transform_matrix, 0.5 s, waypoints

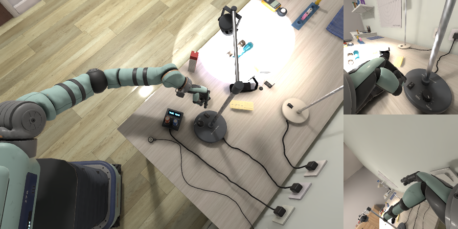R 534 -234 1084, 25 97 7, 97 -25 -4, 81, tips 13 -10 103, 18 89 104, 3 90 105. L 701 348 712, 27 -64 -72, -93 -36 -2, 0, tips 20 -40 69, 14 -41 105, 5 -37 65. Camera 541 48 1546, 3 31 -95, 100 -5 1
right matrix: 0.024 0.968 0.250 0.534 -0.076 -0.248 0.966 -0.234 0.997 -0.043 0.068 1.084; gripper: 0.081; thumb: 0.013 -0.010 0.103; index: 0.018 0.089 0.104; middle: 0.003 0.090 0.105
left matrix: 0.247 -0.932 0.266 0.701 -0.676 -0.363 -0.641 0.348 0.694 -0.022 -0.720 0.712; gripper: 0.000; thumb: 0.020 -0.040 0.069; index: 0.014 -0.041 0.105; middle: 0.005 -0.037 0.065

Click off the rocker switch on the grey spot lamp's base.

right matrix: 0.023 0.968 0.251 0.534 -0.077 -0.248 0.966 -0.234 0.997 -0.042 0.069 1.084
left matrix: 0.250 -0.932 0.264 0.709 -0.682 -0.363 -0.635 0.334 0.687 -0.021 -0.726 0.691; thumb: 0.018 -0.037 0.067; index: 0.015 -0.041 0.105; middle: 0.005 -0.036 0.062
